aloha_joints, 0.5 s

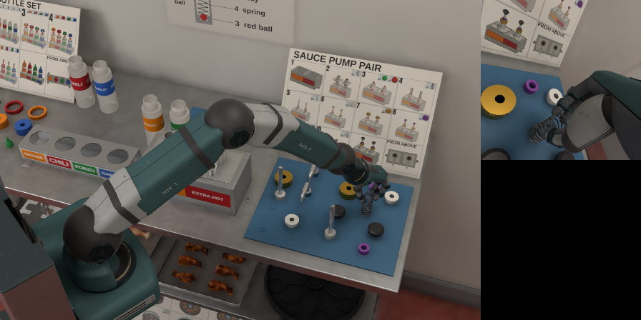R joints 10 57 79 7 0, 743 -110 70, 0 0 -100, 98 -18 0, 19, tips 15 30 124, 21 64 125, 4 64 125. Torso joints 673. Base. Camera -166 -826 1350, 41 57 -71, 80 -61 -3
[0.181, 0.987, 1.385, 0.122, 0.002, 0.20, 0.015, 0.030, 0.124, 0.021, 0.064, 0.125, 0.004, 0.064, 0.125, 0.673, 0.000, 0.000, 0.000]

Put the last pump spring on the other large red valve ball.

[0.156, 0.855, 1.497, 0.142, 0.000, 0.04, 0.015, 0.040, 0.122, 0.021, 0.058, 0.123, 0.004, 0.060, 0.124, 0.674, 0.000, 0.000, 0.000]
